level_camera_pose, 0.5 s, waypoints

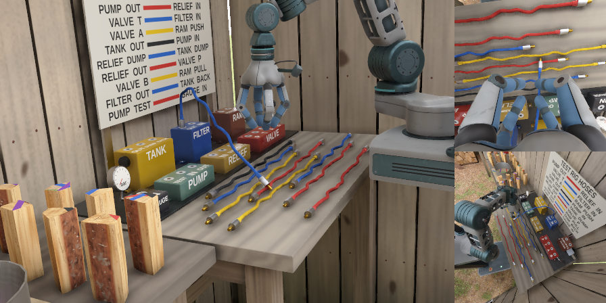R 74 275 1307, -4 100 0, -98 -4 -19, 33, tips 0 -26 157, 26 0 157, 0 26 157, -26 0 158. Base. Camera 445, -2 26 97, 100 7 0
R519569577496600500402496481033t500500500i500500500m500500500r500500500 B500500500

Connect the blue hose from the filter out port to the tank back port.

R512586563516597484401516498033m500501500
